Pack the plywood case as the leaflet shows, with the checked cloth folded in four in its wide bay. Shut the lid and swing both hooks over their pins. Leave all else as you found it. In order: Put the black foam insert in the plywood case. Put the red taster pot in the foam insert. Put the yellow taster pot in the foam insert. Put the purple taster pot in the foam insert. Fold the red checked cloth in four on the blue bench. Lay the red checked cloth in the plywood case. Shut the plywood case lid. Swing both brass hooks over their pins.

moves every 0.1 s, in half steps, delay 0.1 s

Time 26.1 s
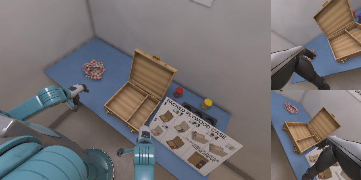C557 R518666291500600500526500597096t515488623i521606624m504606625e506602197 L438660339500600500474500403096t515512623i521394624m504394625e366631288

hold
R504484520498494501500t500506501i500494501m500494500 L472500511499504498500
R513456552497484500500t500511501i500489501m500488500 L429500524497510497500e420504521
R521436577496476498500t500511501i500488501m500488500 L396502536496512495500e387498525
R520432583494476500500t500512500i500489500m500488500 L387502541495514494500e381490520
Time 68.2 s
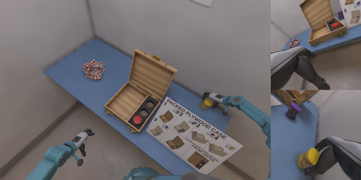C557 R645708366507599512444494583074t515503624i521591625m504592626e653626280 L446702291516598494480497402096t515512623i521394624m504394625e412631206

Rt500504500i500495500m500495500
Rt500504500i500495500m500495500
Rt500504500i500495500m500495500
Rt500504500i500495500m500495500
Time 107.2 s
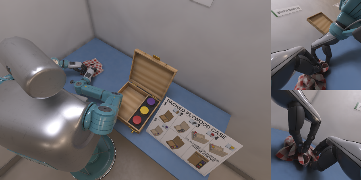C557 R425718432503577564542441569032t515523624i521570626m505571625e479685353 L412713430542590508413543475000t512459624i521454624m503452626e317678375

R512500511t500505500i500494500
R509500508t500505500i500493500m500495500
Rt500504500i500494500m500495500
R500500500t500504500i500493500m499495500
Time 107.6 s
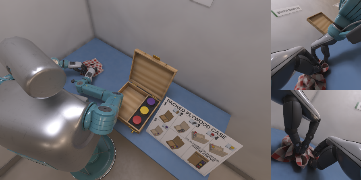C557 R427718434503577564542441569019t515529624i521562626m505564625e480685353 L412713430542590508413543475000t512459624i521454624m503452626e317678375

Rt500504500i500493500m499495500
Rt500504500i500493499m500495500
Rt500505500i500493499m500495500
Rt500505500i500494499m500495500
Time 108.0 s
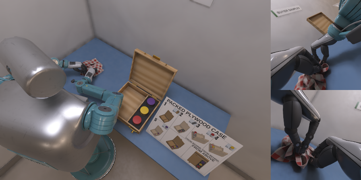C557 R427718434503577564542441569007t516534624i521554626m504558625e480685353 L412713430542590508413543475000t512459624i521455624m503452626e317678375

Rt500505500i500495499m500495500
Rt500505500i500495499m500495500
Rt500506500m500494500
Rt500508500m500494500
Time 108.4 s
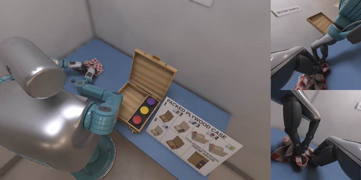C557 R427718434503577564542441569000t516537625i521551626m504552626e480685353 L412713430542590508413543475000t512459624i521455624m503452626e317678375

Rt500507499i499497499m500499500
Rt502523491i498485494m501494496
Rt504540482i496475487m501487493
Rt506548474i495469482m501484491
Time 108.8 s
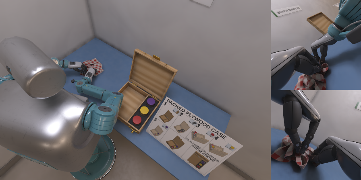C557 R427718434503577564542441569000t515540626i523550626m504549625e480685353 L412713430542590508413543475000t512459624i521455624m503452626e317678375

Ri494471483m501484491
hold
hold
hold
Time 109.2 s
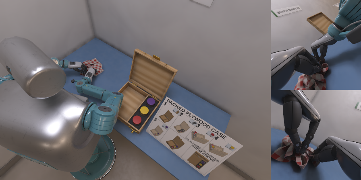C557 R427718434503577564542441569000t514543625i522549625m504549626e480685353 L412713430542590508413543475000t512459624i521455624m503452626e317678375

R510480496499498499500 L498482504511506512500
R522458494497496497500e538484509 L497464508520510522500
R526448493497496497500e542480511 L495454510523512528500
R524450494497496497500e538482509 L497456508523512528500
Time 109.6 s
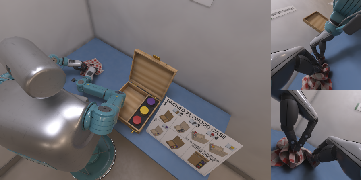C557 R430713433503578563540441570000t514543625i522549625m504549626e484684354 L411708432533593515408536483000t512458624i521454624m503452626e316675378

R524450494497496497500e536484508 L495456510523512528500
R524450494497496497500e536482508 L495456510524510527500
R526450493496496496500e535480506 L495456510524512527500
R524450494497496494500e532478506 L495456510524512527500
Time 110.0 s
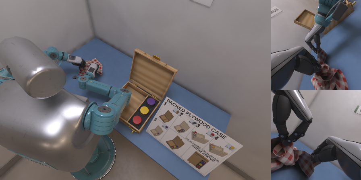C557 R435702431502579562537442573000t514543625i522549625m503549626e492680356 L409699434516594529402518495000t512458624i521454624m503452626e317669384

R524450494499496496500 L495456510523512528500t509460476
R524450497497496497500 L497458508523510528500
R523452498497496497500 L499458511524512527500
R523452501497496497500 L499460511524512527500
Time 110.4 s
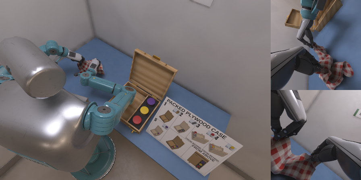C557 R440691430503580560533442575000t514543625i522549625m503549626e499675357 L408690437500590544400498505000t512458624i521454624m503452626e320664390

R523452501496496496500e526470509 L499460511523512528500
R524450506496496496500e526466511 L499460511523512528500
R524446508499492496500e529466509 L501454516521516524500
R525442513503490495500e534466505 L499446520519522521500
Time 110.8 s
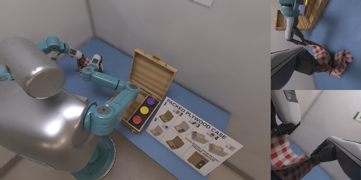C557 R445681431503581559528443577000t514543625i522549625m503549626e504670358 L407681440488580559403477512000t512457624i521454624m503452626e326658396

R527438519505486493500 L500440524515528516500
R528436523505484490500 L503438527512532513500
R527436527505484490500 L505436530511534512500
R527434533506484492500 L507436532511534512500
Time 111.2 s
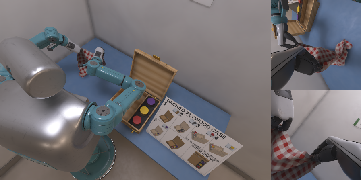C557 R451668435502579561517439578000t513544625i522549625m503549626e511662359 L407668446492572569411464528000t512457624i521454624m503452626e329651401

R526434535506482492500e534452496 L507436532512534513500
R526436535508482491500e531450496 L508436533512534513500
R528436537508484491500e529452496 L508436533512534513500
R528438537506484492500 L507436534512534513500
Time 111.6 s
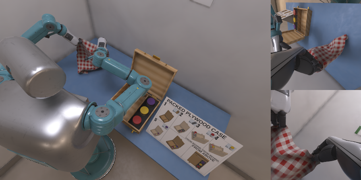C557 R456654443499576565503435576000t513544625i522549625m503549626e518652358 L409654453504566575424453546000t512457624i521454624m503451626e334643404

R526436538506482492500 L507436534512534513500
R528434537506482492500 L508436536512534513500
R526436535506482492500 L509436535512534513500
R526436535508484491500 L508436533512532513500
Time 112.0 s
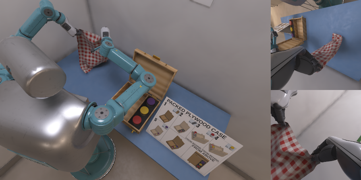C557 R461640451495573568490432573000t513544625i522548625m503549626e522643358 L411640460517561577443442558000t512457624i521454624m503451626e341634408

R526436538508484491500e509450498 L507436534512532513500
R526436538505482490500 L507436534512534513500
R528436537506482492500 L508438536513534512500m503516490
R525442534506484492500 L508442533512532511500
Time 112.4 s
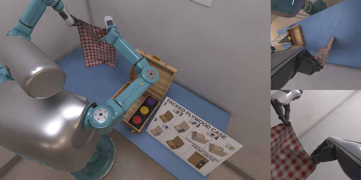C557 R467627459491571570476430568000t513544625i522548625m503549626e524633358 L413627467531557576464433565000t512457624i521454624m503451626e350622409

R516462521506490495500 L506462522507520507500
R505484506
L499498501
hold
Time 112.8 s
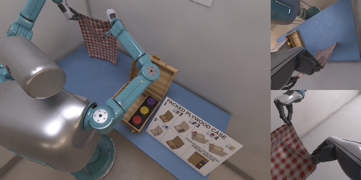C557 R469620463489569572471429564000t513544625i522548625m503549626e524626358 L415620471538556574475429566000t512457624i521454624m503451626e357614408

hold
hold
hold
hold
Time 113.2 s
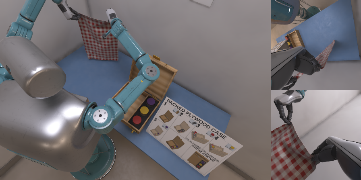C557 R469620463489569572471429564000t513544625i522548625m503549626e524626358 L414620471537555574474429566000t512457624i521454624m503451626e357614408

hold
hold
hold
hold
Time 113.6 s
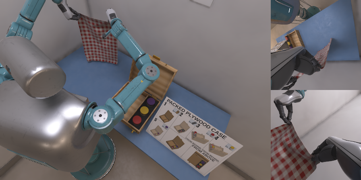C557 R469620463489569572471429564000t513544625i522548625m503549626e524626358 L414620471537555574474429566000t512457624i521454624m503451626e357614408

hold
hold
hold
hold
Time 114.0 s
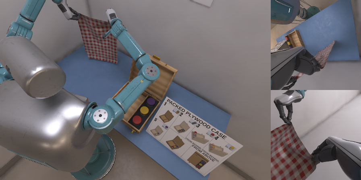C557 R469620463489569572471429564000t513544625i522548625m503549626e524626358 L414620471537555574474429566000t512457624i521454624m503451626e357614408

hold
hold
hold
hold
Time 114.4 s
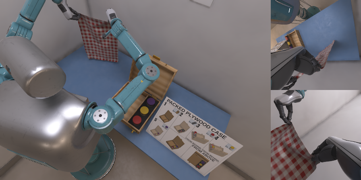C557 R469620463489569572471429564000t513544625i522548625m503549626e524626358 L414620471537555574474429566000t512457624i521454624m503451626e357614408

hold
hold
hold
hold
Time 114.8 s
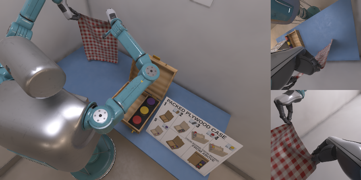C557 R469620463489569572471429564000t513544625i522548625m503549626e524626358 L414620471537555574474429566000t512457624i521454624m503451626e357614408

hold
hold
hold
hold
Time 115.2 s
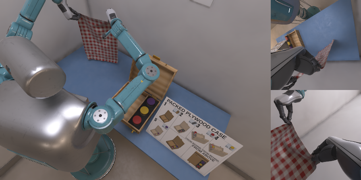C557 R469620463489569572471429564000t513544625i522548625m503549626e524626358 L414620471537555574474429566000t512457624i521454624m503451626e357614408

hold
hold
hold
R495518467486504499500 L493518466497502503500
R489536434473508497500 L490538431493504504500
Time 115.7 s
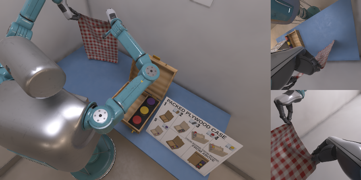C557 R469620463489569572471429564000t513544625i522548625m503549626e524626358 L414620471537555574474429566000t512457624i521454624m503451626e357614408

R486542418466510495500e523480477 L485546414493504504500
R486542418466510495500e517478483 L485546414491504505500
R488544417466510495500e512480484 L485546414491504505500e451534496
R489544419466510495500e509482486 L486546416490504504500e445518490
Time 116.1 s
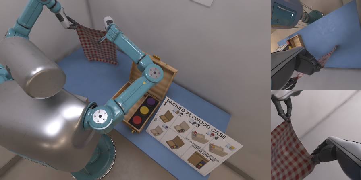C557 R467629447495582557474444579000t513544625i522549625m503549626e528624354 L412629455537560571477431569000t512457624i521454624m503451626e346624409

R488542417466510495500e505482490 L485546414488506505500e448512487
R488544417465510497500e503484495 L485548414488506505500e457520488
R487546420463510495500 L486548416488504505500
R489548421463510495500 L486548416488504505500
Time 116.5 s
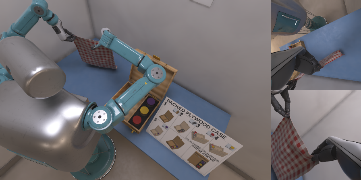C557 R465638429501593536479465591000t513544625i522549625m503549626e530621351 L409638437537565566482435574000t512457624i521454624m503451626e335628406

R487546420466510495500 L486546416490504507500
R486544418466510495500 L488546414491504505500
R487546420465510497500 L488546414490504504500
R489548421465512497500e491494508 L485548417488504505500
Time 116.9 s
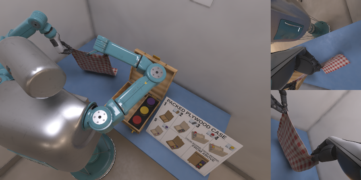C557 R463649411506599513485488598000t513545625i522549625m503549626e529620351 L406648419536570561485439578000t512457624i521454624m503451626e329634404

R489552424465512497500e490496509 L486552421488506505500
R488556433466510495500 L488556430490504507500
R494568460476506497500 L494568457493502504500
R499580490 L498580489496502501500
